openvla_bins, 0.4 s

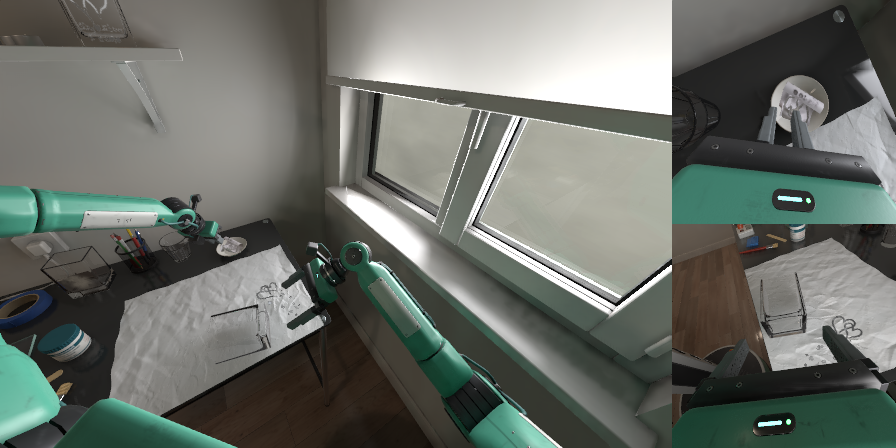R -117 200 568, -80 59 13, -30 -57 77, 110. L -433 59 809, 5 43 90, 100 5 -8, 22. Camera 604, 0 -80 -60

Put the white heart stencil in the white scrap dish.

128 128 128 128 128 128 255 125 104 79 128 128 128 143
